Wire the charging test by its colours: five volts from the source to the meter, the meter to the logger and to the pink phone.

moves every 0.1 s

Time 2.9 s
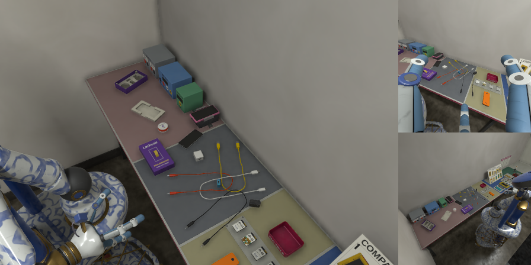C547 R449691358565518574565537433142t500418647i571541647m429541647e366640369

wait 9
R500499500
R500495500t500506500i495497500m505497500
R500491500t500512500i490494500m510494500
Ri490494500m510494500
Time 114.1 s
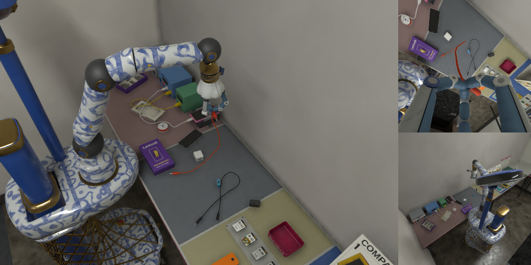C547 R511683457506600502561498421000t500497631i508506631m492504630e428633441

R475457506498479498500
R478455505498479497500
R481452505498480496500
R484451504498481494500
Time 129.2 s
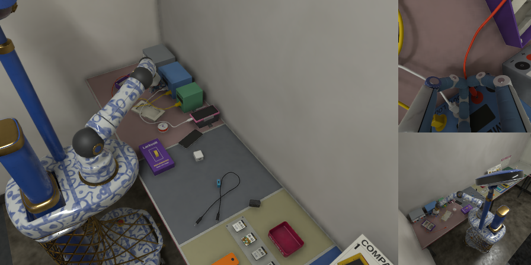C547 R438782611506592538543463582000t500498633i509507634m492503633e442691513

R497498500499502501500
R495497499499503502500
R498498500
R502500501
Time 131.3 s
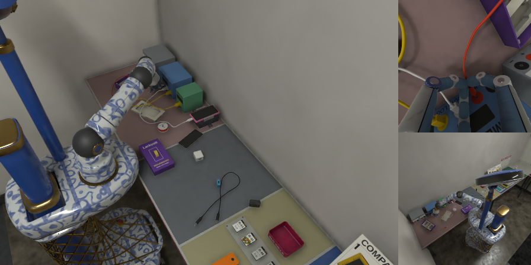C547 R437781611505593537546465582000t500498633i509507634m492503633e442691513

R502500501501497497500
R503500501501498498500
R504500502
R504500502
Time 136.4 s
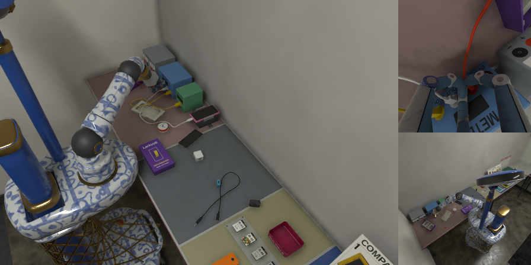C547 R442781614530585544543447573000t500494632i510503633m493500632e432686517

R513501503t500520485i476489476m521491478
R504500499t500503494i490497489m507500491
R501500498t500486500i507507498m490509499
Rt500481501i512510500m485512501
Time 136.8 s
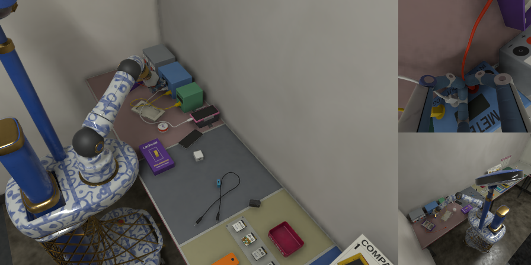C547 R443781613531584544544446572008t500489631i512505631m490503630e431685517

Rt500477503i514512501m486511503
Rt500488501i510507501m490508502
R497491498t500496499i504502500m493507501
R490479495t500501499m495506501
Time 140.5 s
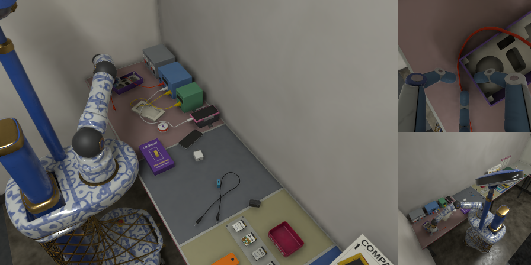C547 R372785612497596528592513463036t500474633i523513633m477513633e403692526

hold
hold
R503485502t500505500i496498500m504498500
R506470502500501501500t500505497i493496496m507496496
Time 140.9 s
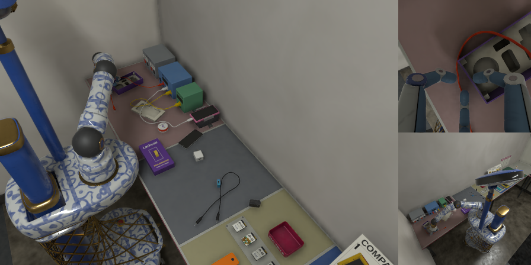C547 R373781612497596528592514463032t500476633i521512633m479512633e403691525

R507460491499503501500t500501500i498499500m502499500e511473491
R506458477497505501500t500501499i496498498m504498498e515461484
R509467460496510502500t500508496i488493493m512493493
R512479447494515503500t500499501i500500501m500500501
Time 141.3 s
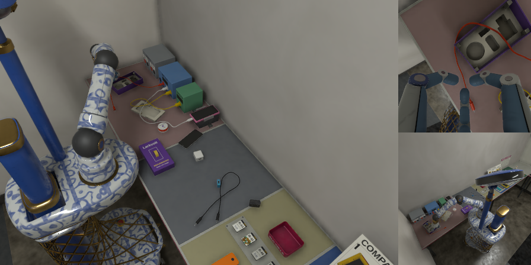C547 R377766600497597525587514452016t500482630i513507628m487507629e409674519

R514490443489517502500t500506497i492496496m508495496
R513499448484517501500t500497503i507504505m493504505
R511510457481515499500i505503503m495503503e505500498
R509518466481511498500e499511507
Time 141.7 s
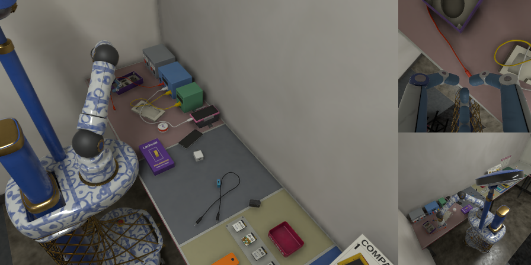C547 R382766580501600506575504434020t500481631i515509631m485509631e412664512

R506521478486507498500t500498501e492510508
R502519487493504499500e489506507
R501512493e492503504
R501505497499500500500e494501501
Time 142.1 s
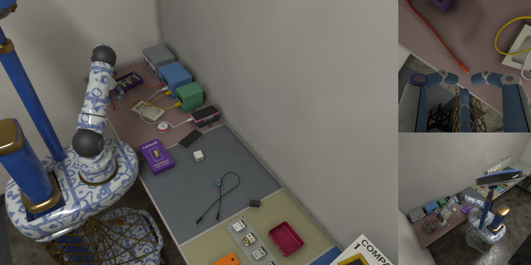C547 R384774573502600493570494429026t500479632i518511632m482510633e409667514

R501501499499500500500
hold
hold
R496509504
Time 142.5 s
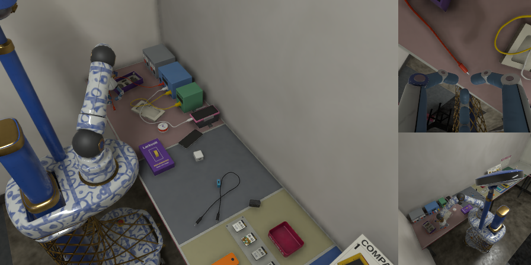C547 R384774573502600492570493429026t500479632i518511632m482511633e408667514

R493519507
R494524508500500499500
R496523506
R497518503
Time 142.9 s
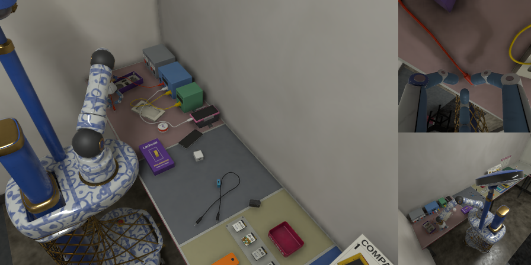C547 R381784576503600492570492429026t500479632i518511632m482511633e405675519

R499512501
R500507500
hold
hold
hold
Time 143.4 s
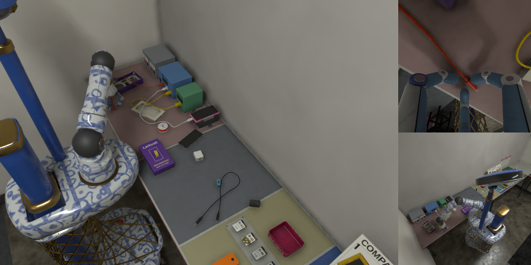C547 R381787576503600492570492429026t500479632i518511632m482511633e405677520

hold
R500502500501499500500
R500504501
R500504502
R500503501
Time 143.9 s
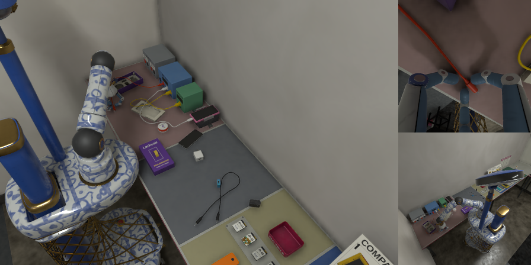C547 R381788577503600493570493429026t500479632i518511632m482511633e404678520

hold
hold
hold
R500501500
hold
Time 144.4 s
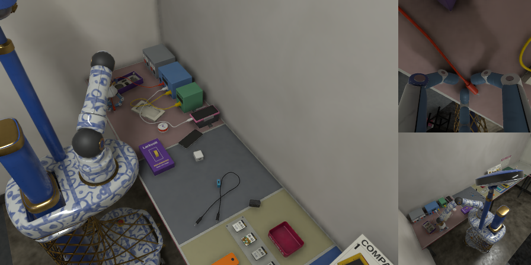C547 R381789577503600493570493429026t500479632i518511632m482511633e404678521

R500501500
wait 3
R500500499
R500501499
hold
hold
Rt500503500i498499500m502499500
R500501500t500505500i496498500m504498500
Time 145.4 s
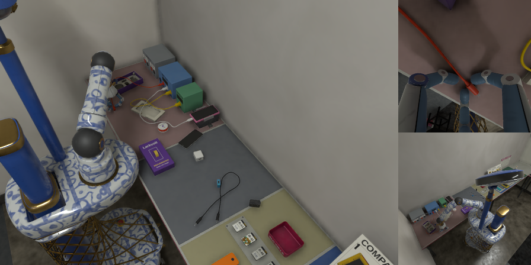C547 R381789577503600493570493429026t500479632i518510632m482510633e404678521

hold
Rt500504501i496497500m504497500
Rt500503501i496497500m504497500
Rt500503501i496497500m504497500
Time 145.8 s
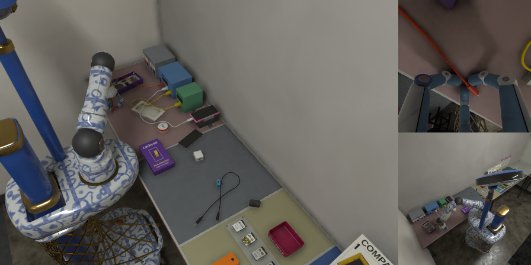C547 R381790577503600493570493429015t500485632i513508633m486508633e404678521

Rt500503501i496498500m505498500
Rt500504501i500501500m500501500
Rt500504500m500501499
Rt500504500
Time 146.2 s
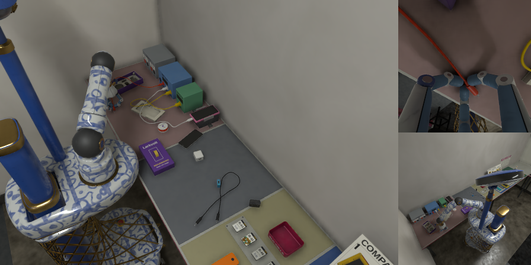C547 R381789577503600493570493429011t500489633i513507633m487507633e404678521

Rt500505500
hold
Rt500504500i500499500
Rt500501500
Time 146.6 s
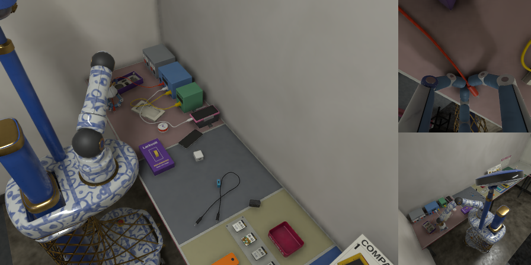C547 R381790577503600493570493429009t500494633i513508633m487507633e404678521

Rt500507495i489493493m510494493
Rt500514488i480488482m520489483
Rt500519483i474484474m525486476
R500500500m522488479
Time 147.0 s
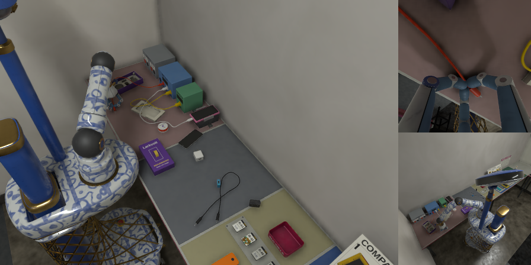C547 R381790577503600493570493429001t500497630i510507631m492504629e404678521

R500501500t500514490i481487483m518490485
Rt500511492i484489487m515492488
hold
R500501500t500513490i482488484m516491486
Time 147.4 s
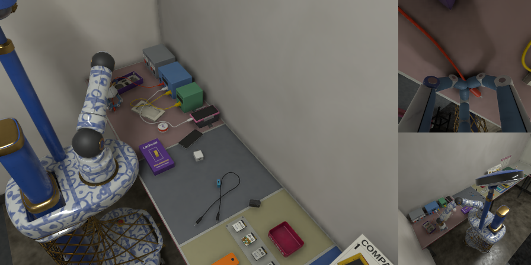C547 R381790577503600493570493429000t500497630i509507631m492504630e404679521

hold
hold
Rt500515488i480486481m519489483
Rt500516486i478485478m521488480
Rt500517485i477485477m521488479
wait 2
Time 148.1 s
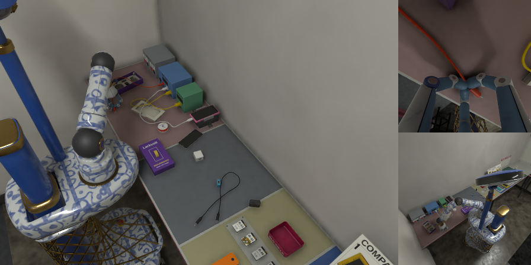C547 R381790577503600493570493429000t500498630i508507631m492504630e404679521

hold
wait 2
R501493499
R501485499
R500481500t500514489i481486482m518489484
